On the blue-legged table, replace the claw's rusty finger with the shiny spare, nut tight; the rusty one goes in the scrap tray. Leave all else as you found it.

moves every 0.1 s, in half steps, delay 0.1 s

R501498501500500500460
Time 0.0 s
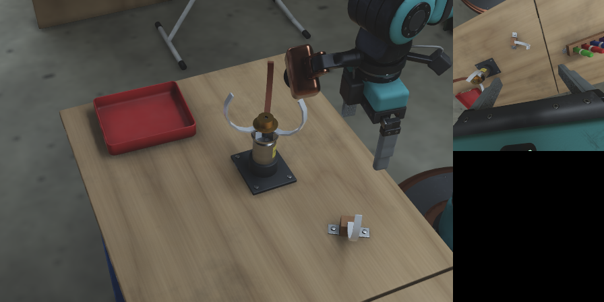C544 R549666430500600500525500403110

R499498507500504500460
R494500516500510500460
R485504535500520500460
R474506552500532500474
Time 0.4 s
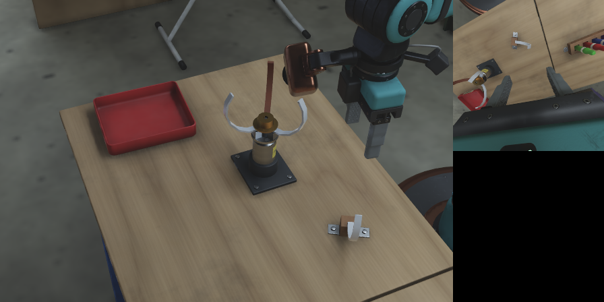C544 R548667433500600500519500402047

R461510576500546500500
R451514593500560500500
R443518608500568500500
R439518615501574501500
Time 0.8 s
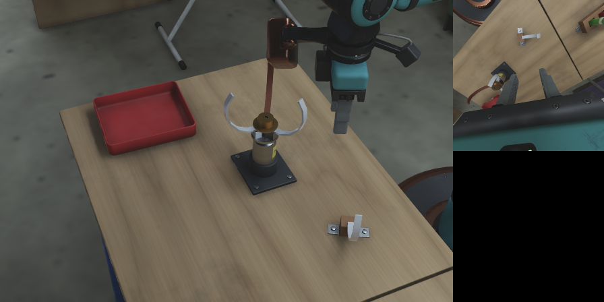C544 R541669446501600499489500401042

R437518621501576501500
R437518621501576501500
R437518618501574501500
R439518615504572501500
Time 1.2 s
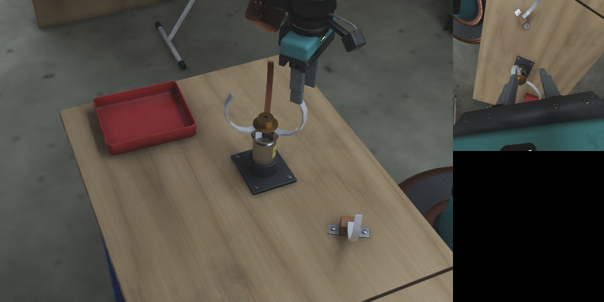C544 R529673468501600499443499418042

R444516603504566501500
R453514587503556500500
R465510565501542501500
R477506544501528501500
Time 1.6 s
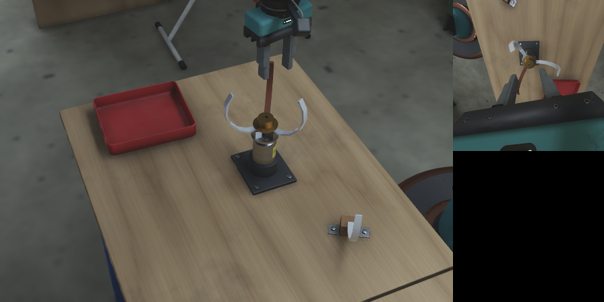C544 R519676487500600499415500447042

R488500525501516501500
R496498510
hold
hold
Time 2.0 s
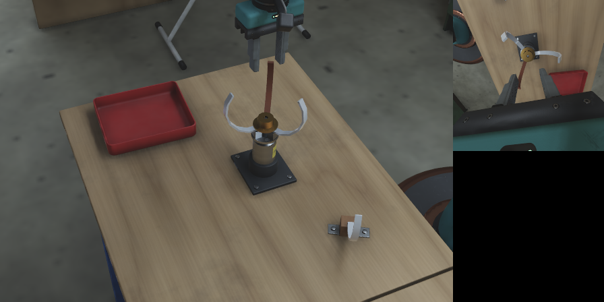C544 R516677491500600500410500456042

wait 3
R503496500
hold
hold
R503498500
hold
hold
R503512500500498500500
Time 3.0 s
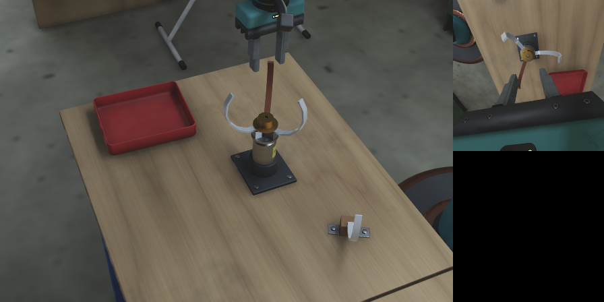C544 R516677491500600500410500456042

R504532498500496500500
R506564497500492500500
R506590497500490500500
R506608497500490500500
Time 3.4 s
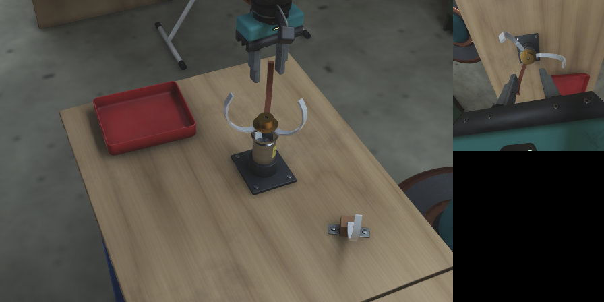C544 R517688491500600500412500452042

R504610496500490500500
R504594498501492501500
R504572498
R503546500
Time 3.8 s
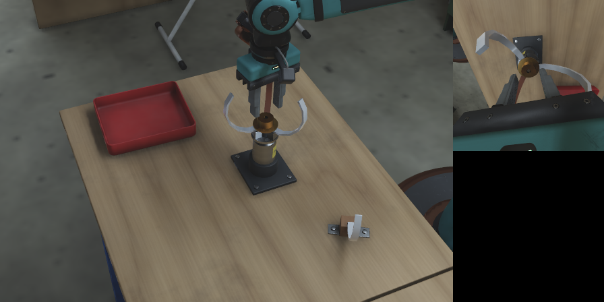C544 R517705490500600500415500447042

R503526500
R500510500
R503502500
hold
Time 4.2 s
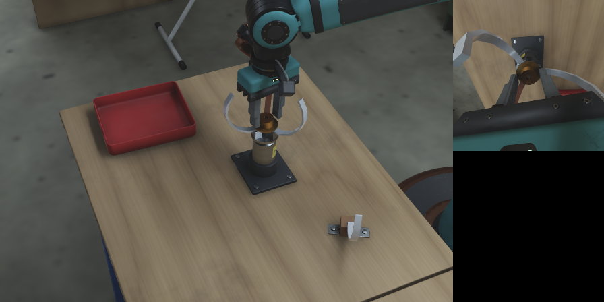C544 R517710490500600500415500447042

R503498500500500500460
R501498499500500500460
R500498500500500500464
hold
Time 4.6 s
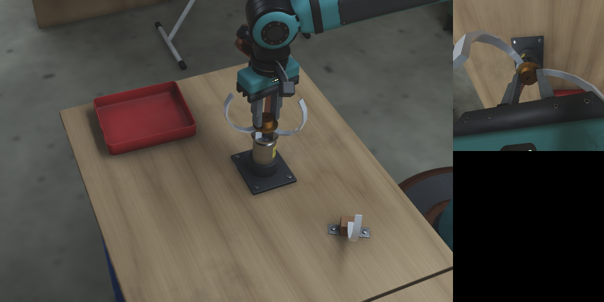C544 R517710490500600500415500447031

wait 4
R503498500500458500500
R503498500500416500500
R503498500500390500500
R503498500500386500500
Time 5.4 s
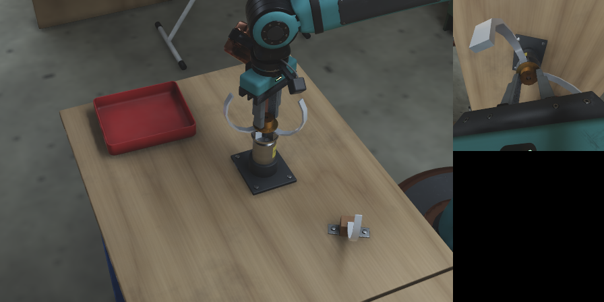C544 R517710490500600500444500417031

R503498500500384500500
R503498500500386500500
R503498500500386500500
R503498500500392500500
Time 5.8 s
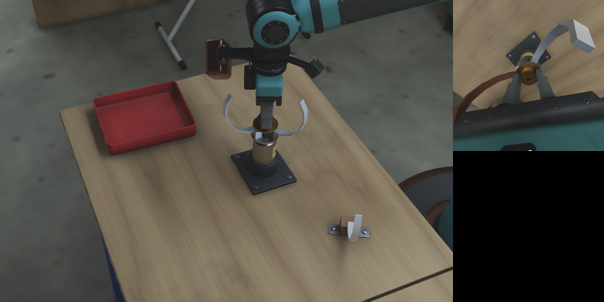C544 R517710490500600500516500401030

R503498500500428500500
R503498500500474500510
R503498500500534500509
R503498500500580500500
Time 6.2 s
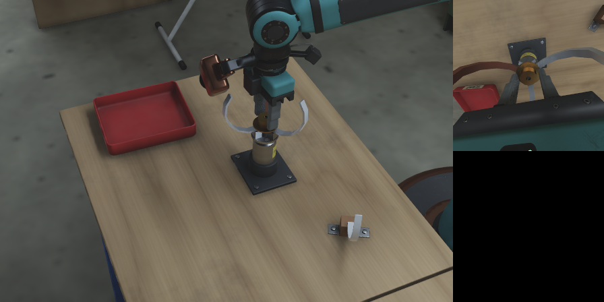C544 R517710490500600500544500410040

R501498501500608500500
R500498500500614500500
R501498499500614500500
R501496499500614500500
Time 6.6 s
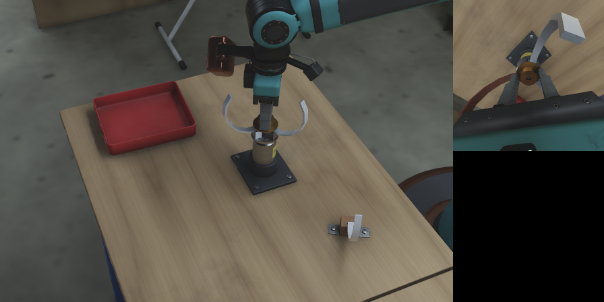C544 R517710490500600500478500402039

R503496500500614500500
R501498501500606500500
R503498500500572500500
R503498500500526500461
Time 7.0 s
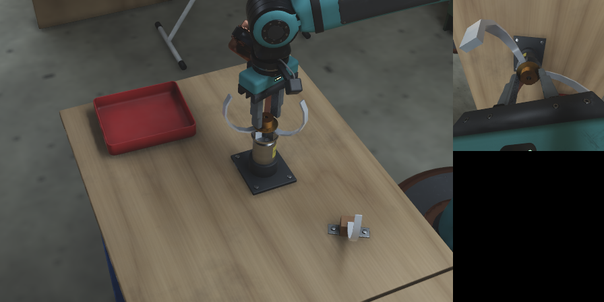C544 R517710490500600500419499441039

R503498500501466499500
R501498501501420499500
R501498501500392500500
R501498501500384500500
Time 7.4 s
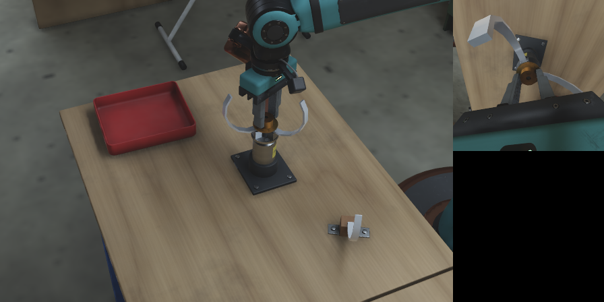C544 R517710490500600500444500417031

R501498501500384500500
R503498500500386500500
R503498500501386501500
R503498500500392500500
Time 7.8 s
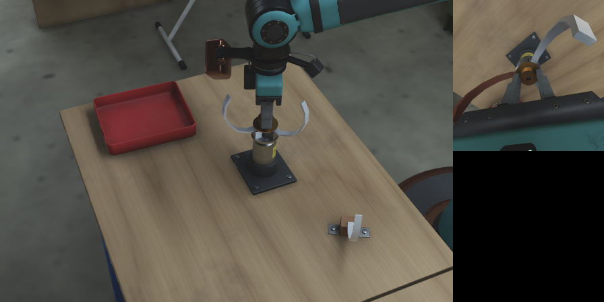C544 R517710490500600500507500400031

R503498500500428500500
R503498500500474500510
R503498500500534500508
R503498500500580500500
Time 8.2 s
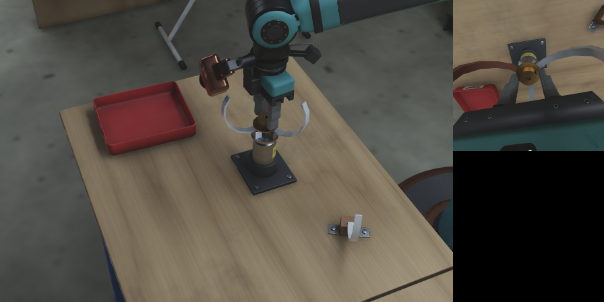C544 R517710490500600500544500410040

R500498500500608500500
R500498500501614501500
R500498500501614501500
R503498500500614500500
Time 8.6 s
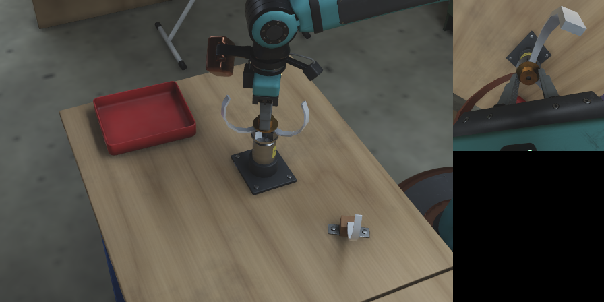C544 R517710490500600500478500402039

R503498500500614500500
R503498500500606500500
R503496500500572500500
R503496500500526500461
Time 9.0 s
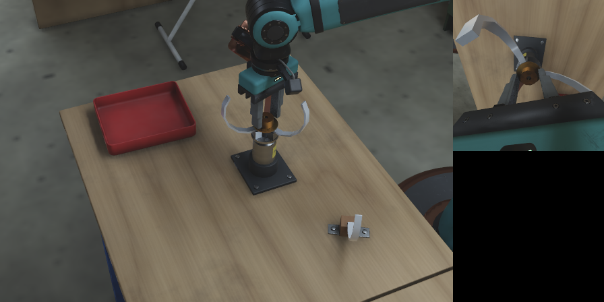C544 R517710490500600500417500444039

R501498499500466500500
R503498500501420499500
R503498500500392500500
R503498500500384500500
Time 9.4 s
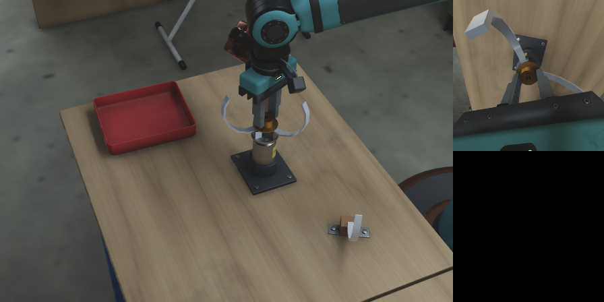C544 R517710490500600500444500417031

R503498500500384500500
R503498500500386500500
R503498500500386500500
R503498500500394500500
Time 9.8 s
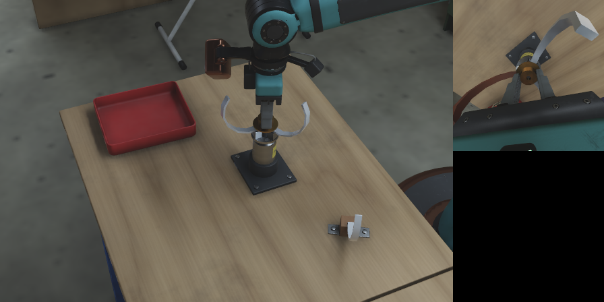C544 R517710490500600500517500401031

R503498500500428500500
R503498500500474500510
R503498500500534500508
R503498500500580500500
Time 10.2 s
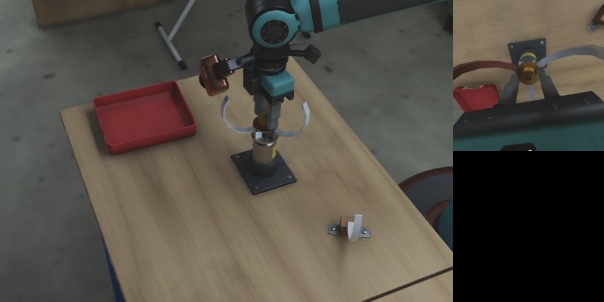C544 R517710490500600500539500408039

R501498501500608500500
R500498500500614500500
R501498499501614501500
R501498499501614501500
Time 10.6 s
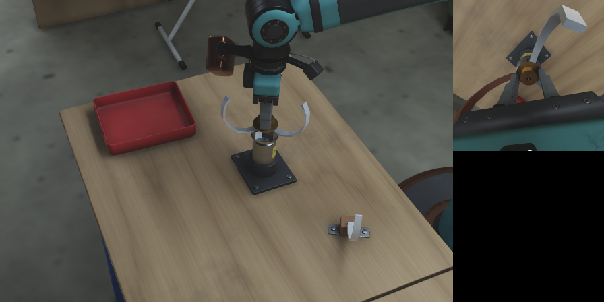C544 R517710490500600500469500405039

R503498500500614500500
R503498500500608500500
R503498500500572500500
R503496500500526500461
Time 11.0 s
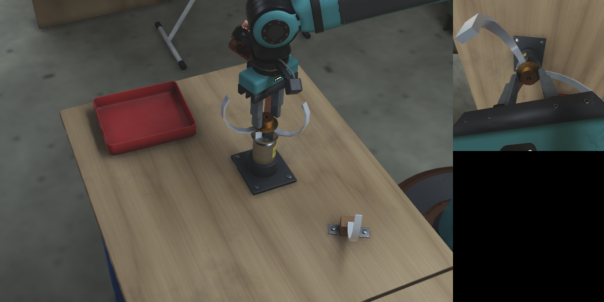C544 R517710490500600500419500441039

R501496501500466500500
R501498501501420499500
R501498501501392499500
R501498501500384500500
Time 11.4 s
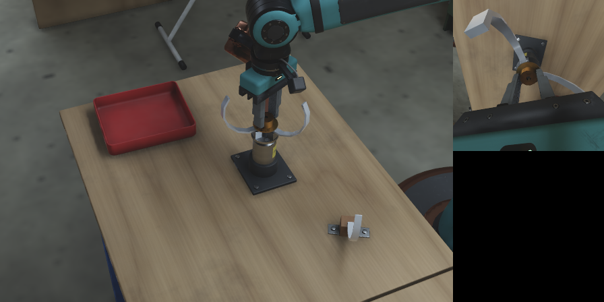C544 R517710490500600500437500423031

R501498501500384500500
R501498501501386501500
R501498501501386501500
R503498500500394500500
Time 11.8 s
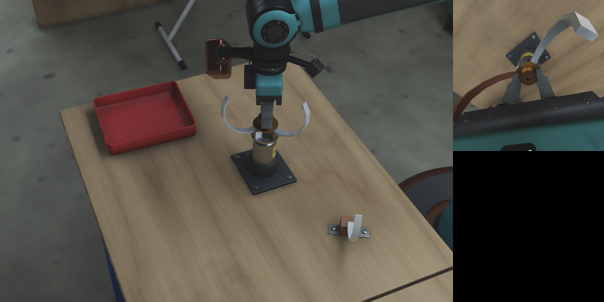C544 R517710490500600500507500400031

R503498500500428500500
R503498500500466500500
hold
hold
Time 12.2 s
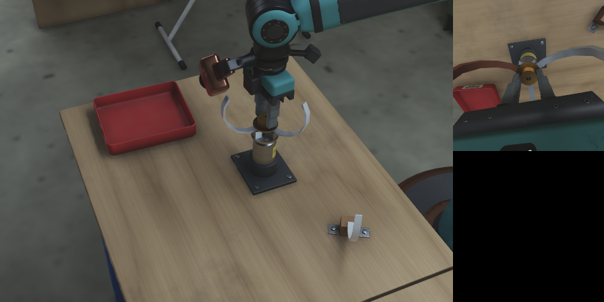C544 R517710490500600500547500412031

hold
R503498500500542500510
R503498500500584500508
R503498500500610500500
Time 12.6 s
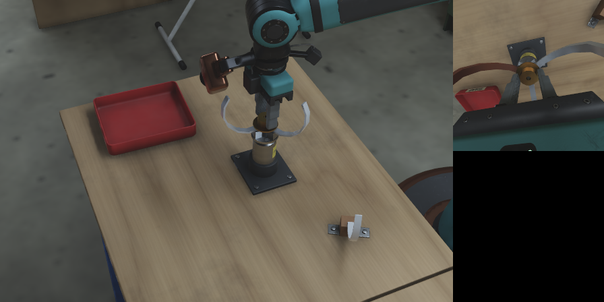C544 R517710490500600500525500403040

R501498499501614501500
R500498500501614501500
R501498501500614500500
R501498501500614500500
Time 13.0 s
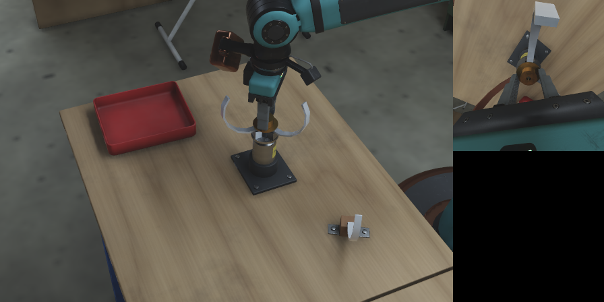C544 R517710490500600500460500408039

R503498500500608500500
R501498499500572500500
R503498500500526500461
R503498500500466500500
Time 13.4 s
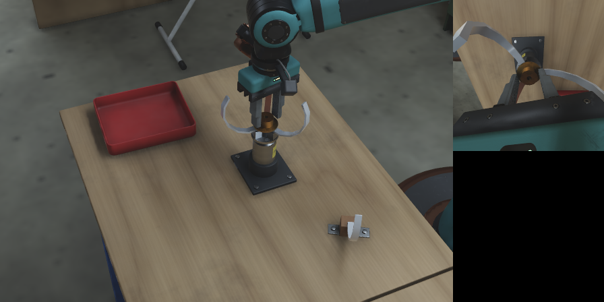C544 R517710490500600500416500446039

R503496500500420500500
R503496500500392500500
R503496500501384499500
R503496500501384499500
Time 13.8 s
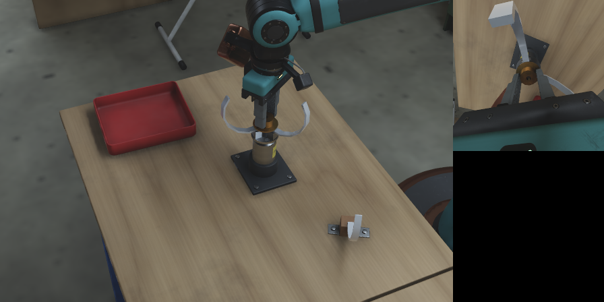C544 R517710490500600500461500408031

R503496500500384500500
R504496501500386500500
R504496501500392500500
R504496501500428500500
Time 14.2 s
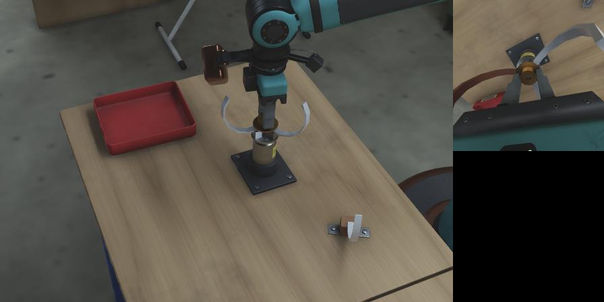C544 R517710490500600500525500403031

R503496500500474500510
R503496500500534500508
R503498500500580500500
R501500501500608500500
